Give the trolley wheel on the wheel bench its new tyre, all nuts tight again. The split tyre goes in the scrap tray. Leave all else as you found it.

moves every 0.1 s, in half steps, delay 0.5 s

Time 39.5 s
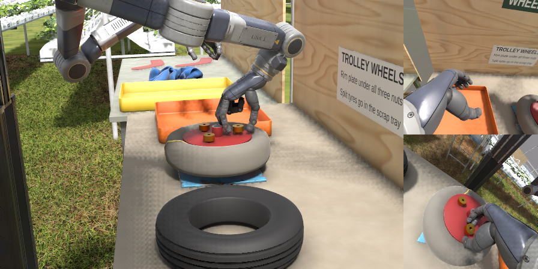C517 R520581550499600500400499503035t515521624i524572625m506572625r490539563l479540558e491513506 L501549641530573439408506462064t515492624i521414625m504414625r488413622l472411609e396553642

R495498497500586500500
R495498497500608500500e467538387
R498496496501618498500
R497496498501620498500i500499500e438544389
R497496501500616500500i500499500
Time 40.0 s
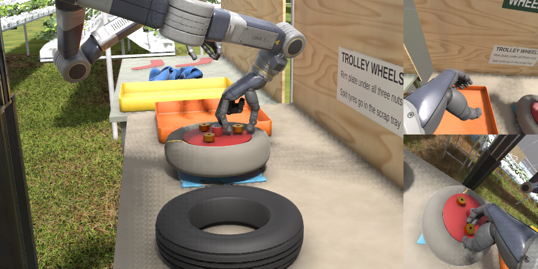C517 R520581550499600500401499512035t515521624i524571625m507572625r490540565l479539559e491513504 L501549641530573439408506462064t515492624i521414625m504414625r488413622l472411609e396553642

R497498501500608500500
R499498502503600499500
R498498499502594501500e441540470
R497498498499592502500
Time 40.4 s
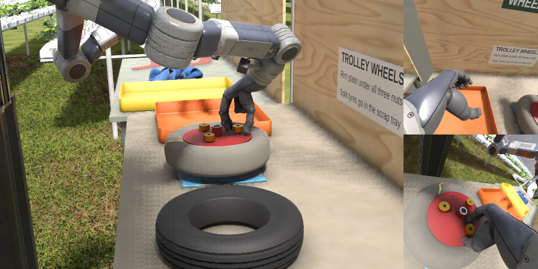C517 R519581550500600499435500576036t515521624i524573625m507572625r490540565l479539559e483521482 L501549641530573439408506462064t515492624i521414625m504414625r488413622l472411609e396553643

R497500498500592500500e455546506
R499500497500592500500
R499500497500598500500
R498502499498606499500
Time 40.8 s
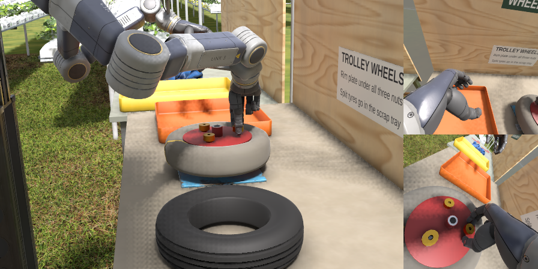C517 R519581550500600499503501600036t515521624i524572625m507573625r490540565l479539559e469529465 L501549640530573439408506462064t515492624i521414625m504414625r488413622l472411609e396553643

R497502501497612501500t500509500i500491500m500491500e498546585
R497502501497616501500t500503500i500499500m499499500
R498504499497602501500t501513497i499494498m499494498r500500498l500500499e535506586
R497504498497578501500t500503500i500495500m500495500r500500501l500500501
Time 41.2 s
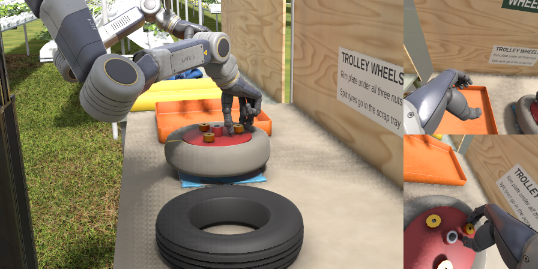C517 R519581550499600501566500575036t515521624i524572625m507573625r490540565l479539559e458539466 L501549641530573439408506462064t515492624i521414625m504414625r488413622l472411609e396553643

R498500496497534501500i500497501m500496501
R498500496497482501500t500497501i500503501m500502501
R498500496499436502500t502511497i499498498m500497498r500500499l500500499e478502447
R498500496500402500500t502522492i499491496m500492495r500500497l501500497e468494421
